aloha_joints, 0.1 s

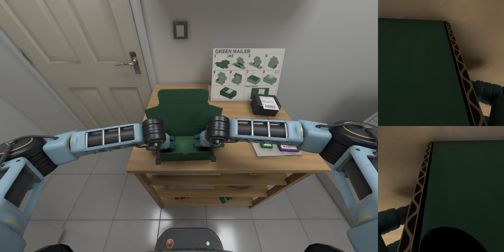R joints 81 37 -96 115 -125 77 171, 480 -83 9, 41 3 -91, -4 100 2, 19, tips 19 -19 108, 19 17 107, -19 12 108, -19 -18 107. L joints 71 41 -86 118 -131 89 171, 470 127 5, 40 10 -91, -9 99 7, 4, tips 19 8 108, 19 -12 106, -19 -13 108, -19 8 107. Torso joints 662. Base. Head 0 47. Camera 130 1 502, 68 0 -73, 0 -100 0
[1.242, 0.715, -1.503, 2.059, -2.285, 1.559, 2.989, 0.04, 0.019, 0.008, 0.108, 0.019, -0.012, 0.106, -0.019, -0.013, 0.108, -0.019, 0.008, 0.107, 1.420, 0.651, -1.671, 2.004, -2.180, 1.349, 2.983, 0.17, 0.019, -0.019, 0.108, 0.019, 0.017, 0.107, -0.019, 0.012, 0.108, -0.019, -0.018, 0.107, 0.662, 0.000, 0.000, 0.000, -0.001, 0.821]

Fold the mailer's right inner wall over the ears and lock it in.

[1.235, 0.716, -1.515, 2.061, -2.314, 1.551, 2.999, 0.00, 0.019, 0.003, 0.104, 0.019, -0.008, 0.104, -0.019, -0.004, 0.102, -0.019, -0.001, 0.098, 1.426, 0.657, -1.673, 2.018, -2.196, 1.362, 2.996, 0.17, 0.019, -0.018, 0.108, 0.019, 0.017, 0.107, -0.019, 0.010, 0.107, -0.019, -0.018, 0.108, 0.662, 0.000, 0.000, 0.000, 0.001, 0.820]
